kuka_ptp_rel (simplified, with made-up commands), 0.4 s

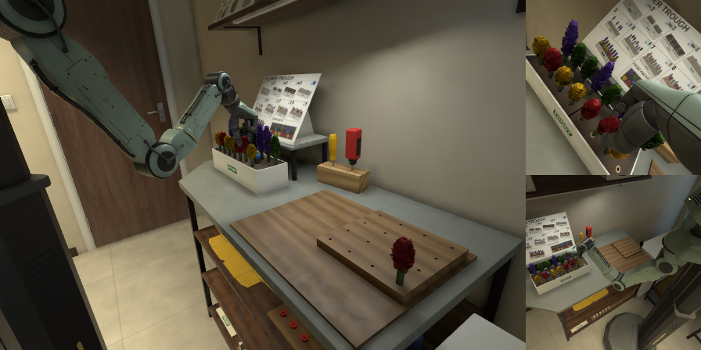R joints 20 24 105 -2 -92 2, 664 -194 186, 0 0 -100, 92 -38 0, 21, tips 21 28 149, 20 83 150, 8 54 76, -13 52 67. Torso joints 693. Base. Camera -368 -574 446, 89 27 -35, 27 -96 -8

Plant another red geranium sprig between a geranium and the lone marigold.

PTP_REL {A1 0.01, A2 -0.88, A3 -0.94, A4 0.01, A5 1.80, A6 0.04}
GRIP(5.8)
